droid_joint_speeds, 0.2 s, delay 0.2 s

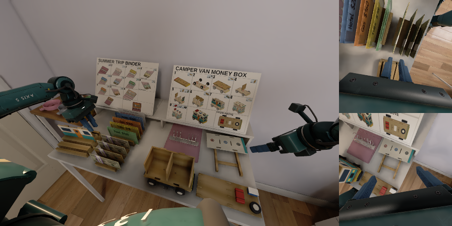R joints 98 69 -103 118 -97 54 13, 474 -236 201, 40 31 -86, 61 -79 -1, 110. L joints 79 84 -85 92 -80 83 -79, 399 479 161, 0 -19 -98, -100 -8 1, 18. Torso joints 385. Base. Head 16 39. Camera 112 24 565, 75 22 -62, 28 -96 0

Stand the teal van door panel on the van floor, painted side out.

[-0.04, 0.00, -0.03, 0.00, -0.05, -0.05, 0.01, 0.00, 0.04, -0.08, -0.08, -0.72, -0.21, 0.01, -0.55, 0.83, 0.023, 0.000, 0.000, 0.00, 0.00, 0.00]
